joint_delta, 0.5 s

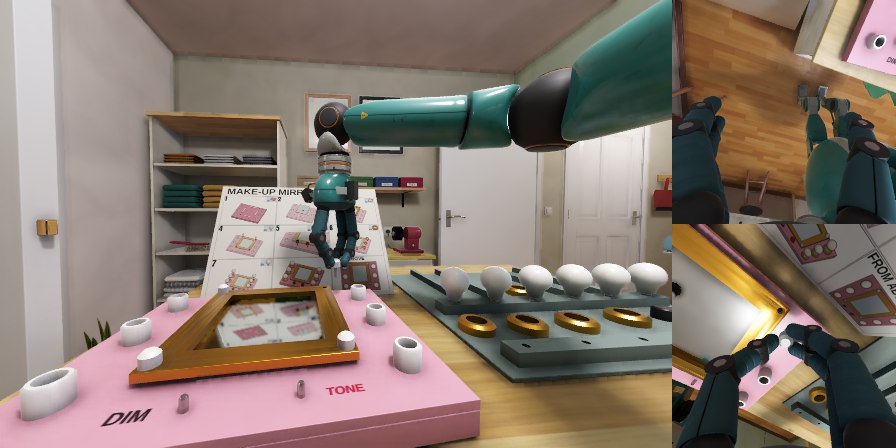R joints 106 57 -68 87 -86 95 -68, 560 -164 100, 0 0 -100, 52 -85 0, 7, tips 0 -14 145, 12 10 146, -12 12 147. L joints 28 120 23 127 -52 92 -39, 320 301 218, 0 0 -100, 0 -100 0, 126, tips 0 75 145, 12 -74 147, -12 -74 147. Torso joints 412. Base. Head -20 2. Camera 185 -31 172, 94 -34 -3, -34 -94 0

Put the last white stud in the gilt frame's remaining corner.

R498459491460482486496493t500506498i500496498m500496499 L500499500500500500500500 B500500500
